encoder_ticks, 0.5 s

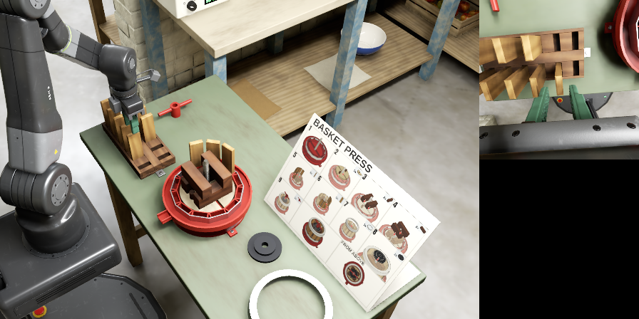R joints -39 26 113 0 41 39, 366 166 162, 0 0 -100, 0 -100 0, 30. Torso joints 480. Base. Camera -5 -865 1210, 39 54 -75, 82 -58 1
1602,2341,3333,2049,2517,2493,30,480,0,0,2048

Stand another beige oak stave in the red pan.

1601,2362,3341,2051,2488,2493,30,480,0,0,2048
